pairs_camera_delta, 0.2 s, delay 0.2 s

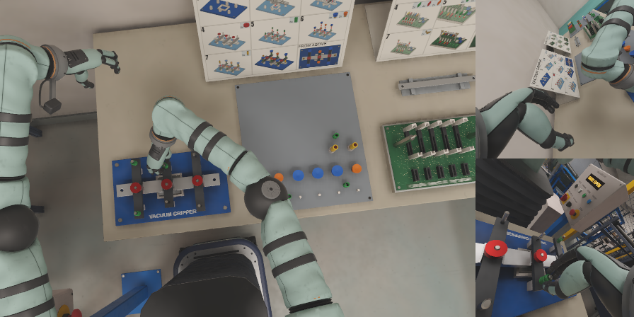R -200 14 973, 1 16 99, -59 80 -13, 12, tips 13 27 105, 20 53 105, 6 51 105. L -297 -181 789, 0 17 99, -79 61 -10, 50, tips 13 -8 105, 20 -71 106, 5 -71 106. Base. Camera 1042, 0 -17 -99

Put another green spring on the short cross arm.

R: position x=+63 y=-17 z=-28 rotation rx=-0.3 ry=+1.1 rz=+5.7 grip=+13 thumb thumb_x=+0 thumb_y=-6 thumb_z=+0 index index_x=+0 index_y=+5 index_z=+0 middle middle_x=+0 middle_y=+7 middle_z=+0 | L: position x=+0 y=+0 z=+0 rotation rx=+0.0 ry=-0.1 rz=+0.0 thumb thumb_x=+0 thumb_y=+0 thumb_z=+0 index index_x=+0 index_y=-1 index_z=+0 middle middle_x=+0 middle_y=-1 middle_z=+0 | base forward=+0 left=+0 turn_left=+0.0
